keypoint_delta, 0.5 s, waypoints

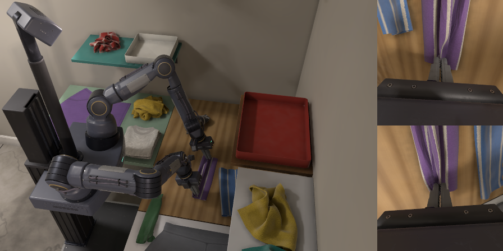R 8 1380 964, 36 93 -10, 89 -38 -26, 3. L 73 1381 1183, 36 93 -11, -89 37 27, 3. Base. Camera 2154, -1 70 72, 100 2 0

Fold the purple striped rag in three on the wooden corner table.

R505500498485506504511494496 L504498500487506504513494496 B500500500
